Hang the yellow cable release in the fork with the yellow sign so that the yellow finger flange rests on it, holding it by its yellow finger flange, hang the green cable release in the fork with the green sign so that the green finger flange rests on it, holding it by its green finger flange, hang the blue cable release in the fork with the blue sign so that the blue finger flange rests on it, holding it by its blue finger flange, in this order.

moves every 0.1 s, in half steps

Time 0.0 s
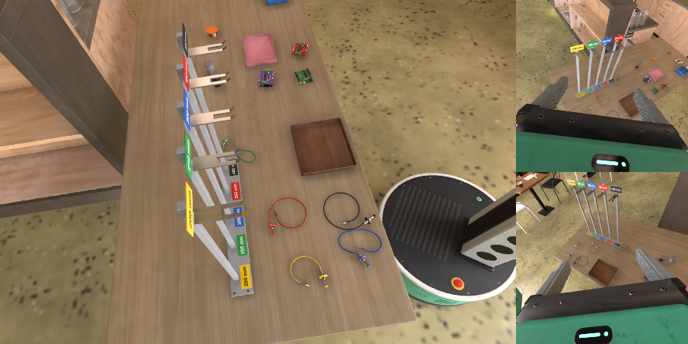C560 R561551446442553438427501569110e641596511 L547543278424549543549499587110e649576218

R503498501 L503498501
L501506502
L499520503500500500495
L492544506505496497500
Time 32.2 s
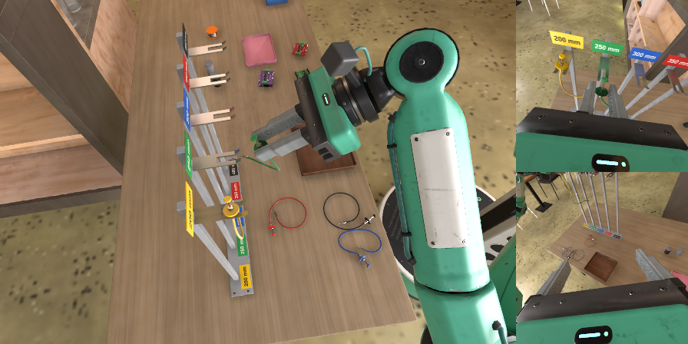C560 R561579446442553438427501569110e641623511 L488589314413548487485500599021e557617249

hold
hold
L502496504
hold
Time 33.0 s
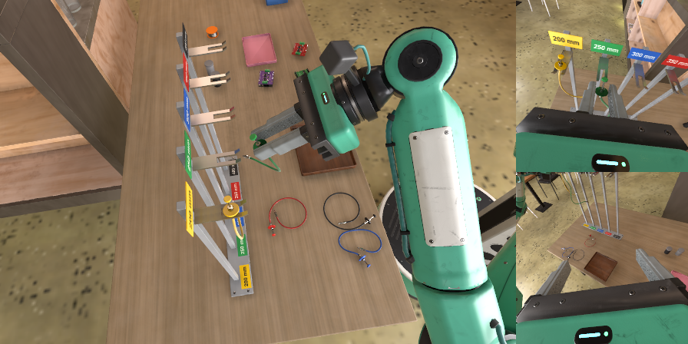C560 R561579446442553438427501569110e641623511 L488589314413548487485500599021e556617249

hold
hold
hold
hold
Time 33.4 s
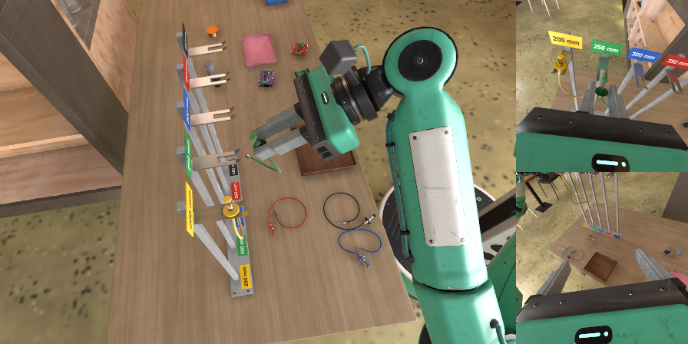C560 R561579446442553438427501569110e641623511 L488589314413548487485500599021e556617249

L493498499
L480498497
L476500497
L476500497
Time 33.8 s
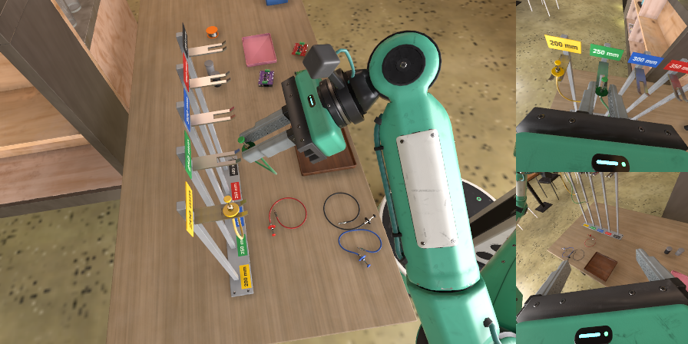C560 R561579446442553438427501569110e641623511 L483589314413548487485500599021e556618250

L476498497
L475500495
L476504497
L478506498
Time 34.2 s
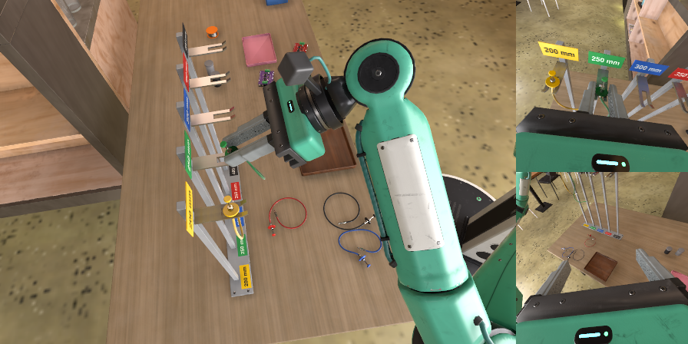C560 R561579446442553438427501569110e641623511 L477590313413548487485500599021e555618251

L486506499
L492504498
L497502499
hold
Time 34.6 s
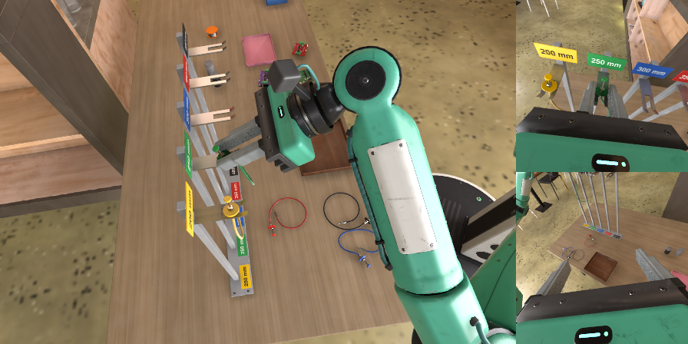C560 R561579446442553438427501569110e641623511 L475591312413548487485500599021e555619251

hold
hold
hold
hold
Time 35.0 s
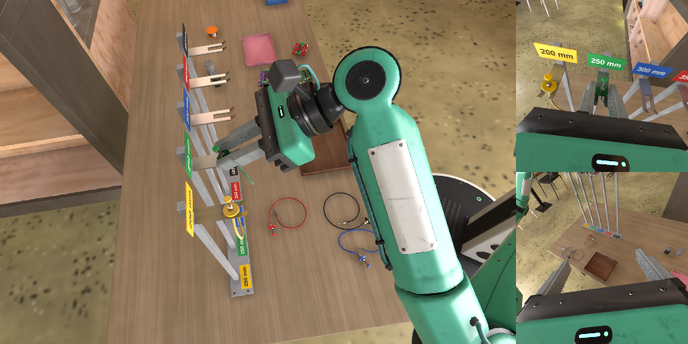C560 R561579446442553438427501569110e641623511 L475591312413548487485500599021e555619251

hold
hold
hold
hold
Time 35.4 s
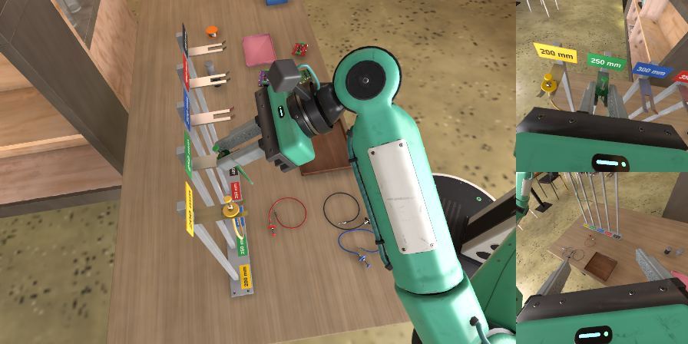C560 R561579446442553438427501569110e641623511 L475591312413548487485500599021e555619251

hold
hold
hold
hold
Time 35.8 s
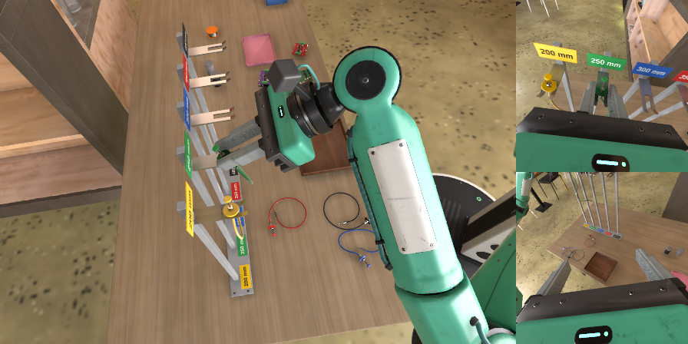C560 R561579446442553438427501569110e641623511 L475591312413548487485500599021e555619251

hold
hold
hold
hold
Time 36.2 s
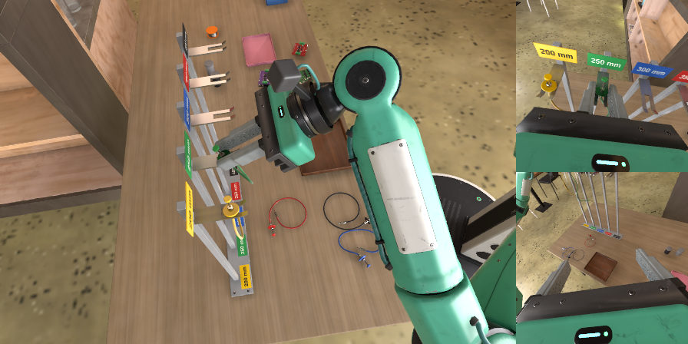C560 R561579446442553438427501569110e641623511 L475591312413548487485500599021e555619251

hold
hold
hold
hold
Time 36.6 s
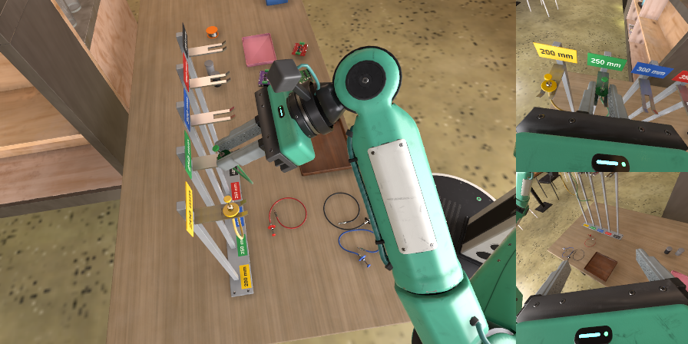C560 R561579446442553438427501569110e641623511 L475591312413548487485500599021e555619251

hold
L503496501502502499506
hold
L504498500500500500500
